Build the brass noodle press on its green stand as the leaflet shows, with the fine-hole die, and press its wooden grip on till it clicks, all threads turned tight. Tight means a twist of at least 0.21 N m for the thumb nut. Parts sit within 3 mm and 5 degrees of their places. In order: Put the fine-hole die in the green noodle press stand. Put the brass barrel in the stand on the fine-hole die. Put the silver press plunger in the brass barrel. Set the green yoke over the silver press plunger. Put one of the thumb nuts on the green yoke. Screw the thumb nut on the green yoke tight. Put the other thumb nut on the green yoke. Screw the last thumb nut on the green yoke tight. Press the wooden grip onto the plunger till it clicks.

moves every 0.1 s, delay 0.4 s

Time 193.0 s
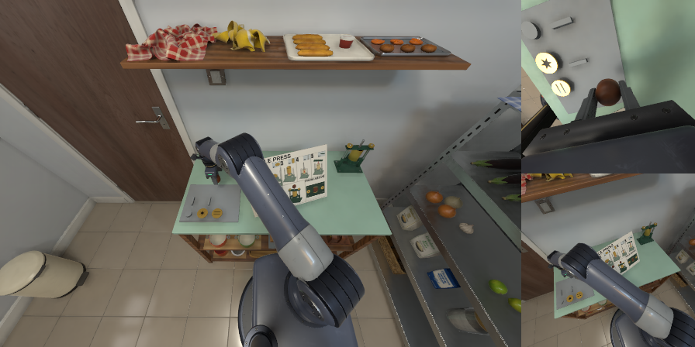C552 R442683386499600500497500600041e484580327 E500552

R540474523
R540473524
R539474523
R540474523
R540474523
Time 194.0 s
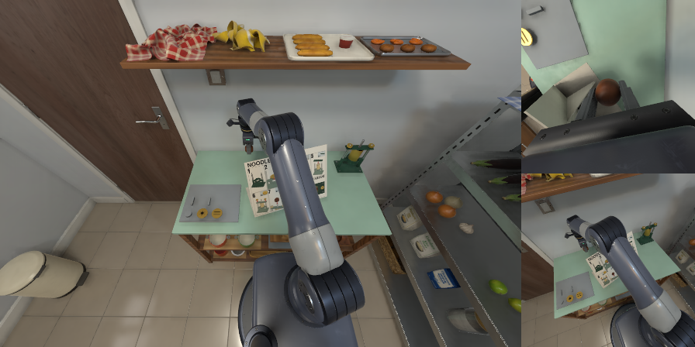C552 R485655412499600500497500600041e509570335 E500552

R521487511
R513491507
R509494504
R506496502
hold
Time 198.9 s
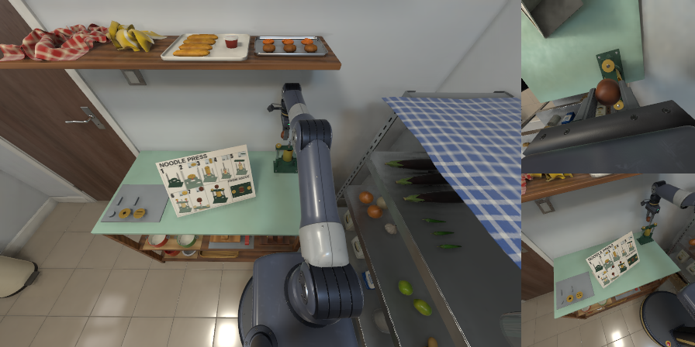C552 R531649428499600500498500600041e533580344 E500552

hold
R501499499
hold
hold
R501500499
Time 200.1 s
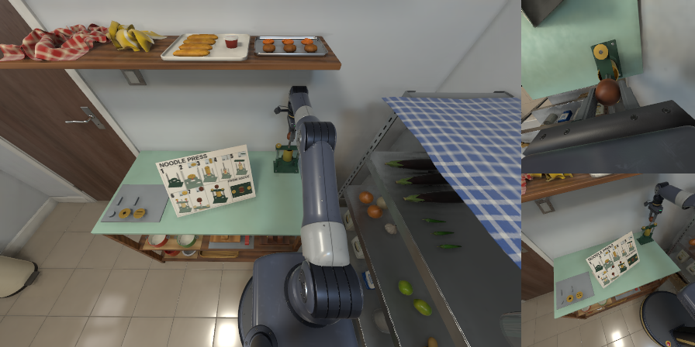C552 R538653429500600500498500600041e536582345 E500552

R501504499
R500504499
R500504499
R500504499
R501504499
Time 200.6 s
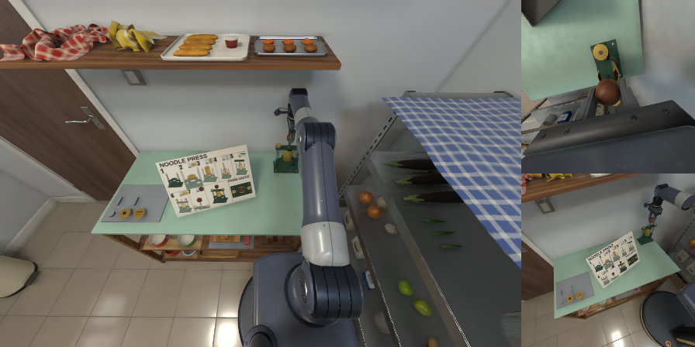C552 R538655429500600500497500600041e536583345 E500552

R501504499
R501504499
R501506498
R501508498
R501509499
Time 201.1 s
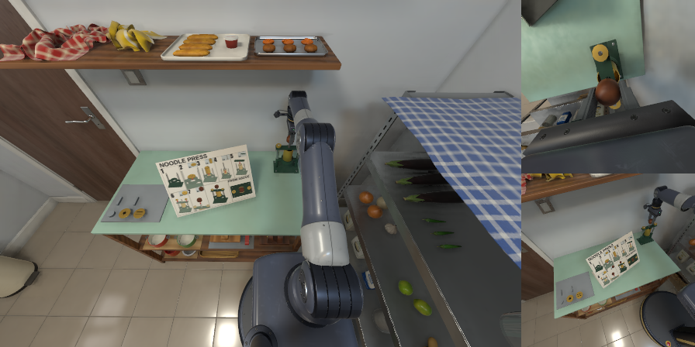C552 R538658429500600500497500600041e536584346 E500552

R501511499
R501499499
hold
hold
hold
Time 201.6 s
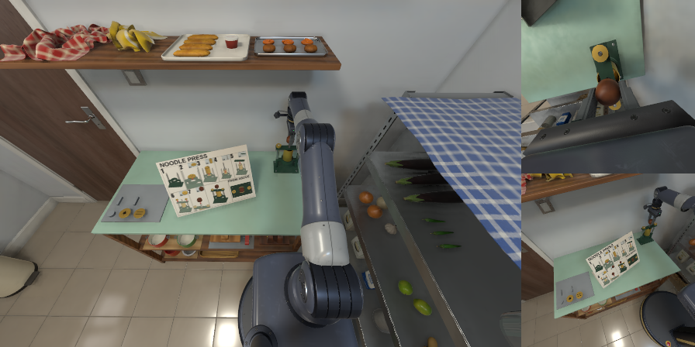C552 R538658430500600501497499600041e536584346 E500552

hold
hold
R501498498
R501496498
hold
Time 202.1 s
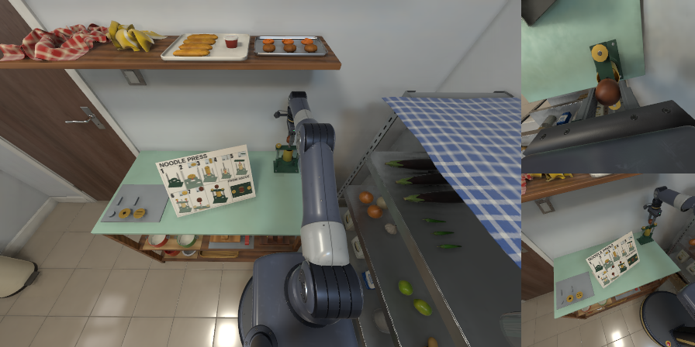C552 R538658429500600501497499600041e536584346 E500552

hold
hold
R501500499
R501502499
hold
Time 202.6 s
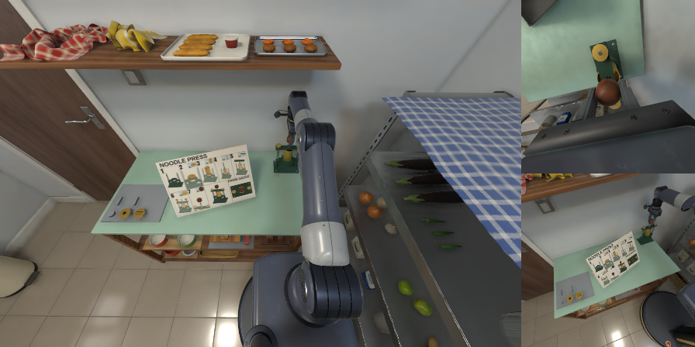C552 R538658429500600501497499600041e536583345 E500552

R501500498500500500517
hold
hold
R500499499
R500497499
R500489499
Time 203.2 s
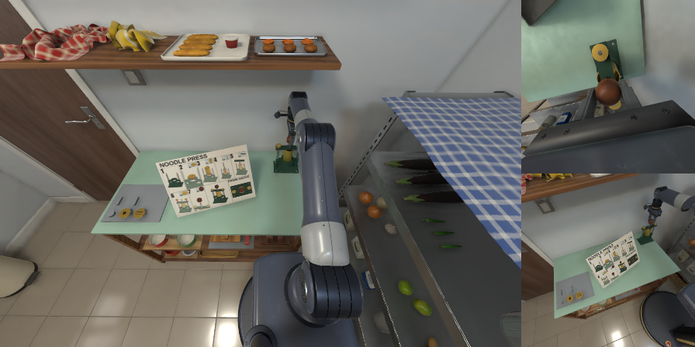C552 R538658429500600501497499600049e536583346 E500552

R501478499500500500532
R503468495
R507464489
R517473477
R526487465
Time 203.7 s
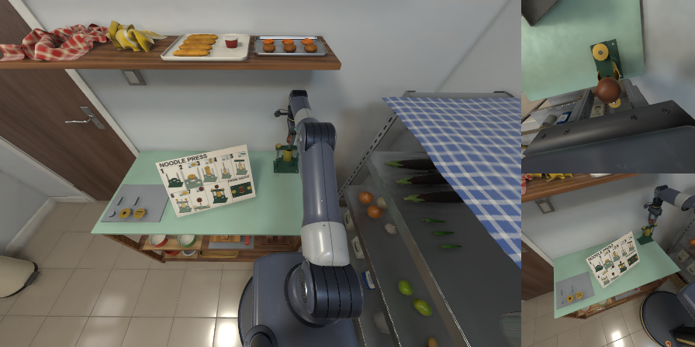C552 R538655429500600500497500600058e536583345 E500552

R530495459
R529497459
R526498463
R523498467
R518498475
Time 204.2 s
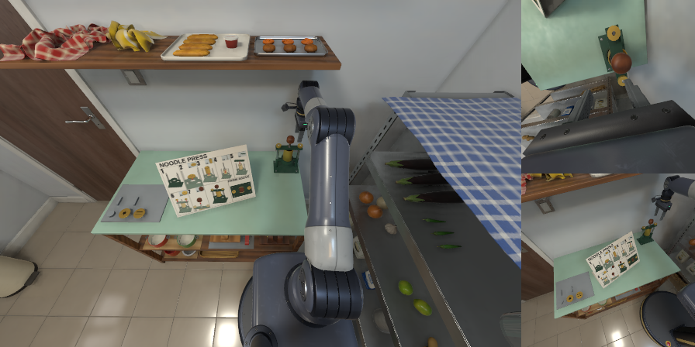C552 R546643418500600501497499600065e539567337 E500552

R512498483
R506499492
hold
hold
hold
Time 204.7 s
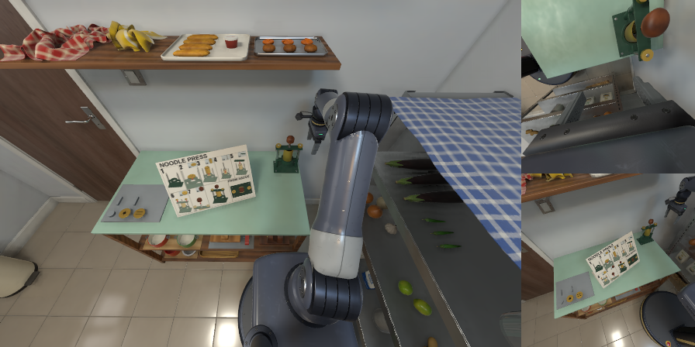C552 R558642401500600501497499600090e545552324 E500552

hold
hold
hold
hold
hold
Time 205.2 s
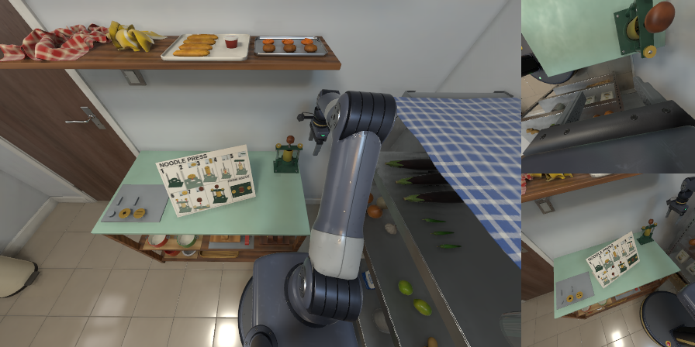C552 R559642400500600500497500600090e545551323 E500552

hold
hold
hold
hold
hold
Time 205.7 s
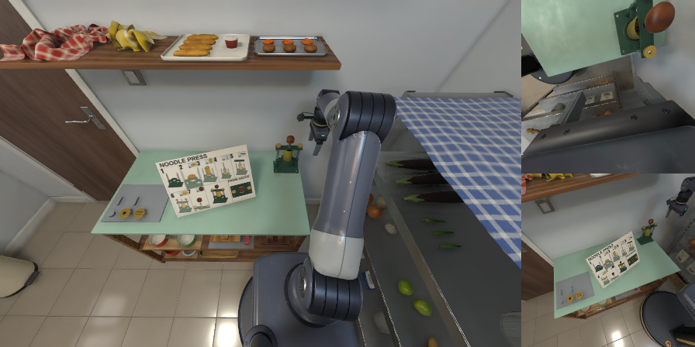C552 R559642400500600500497500600090e545551323 E500552

done
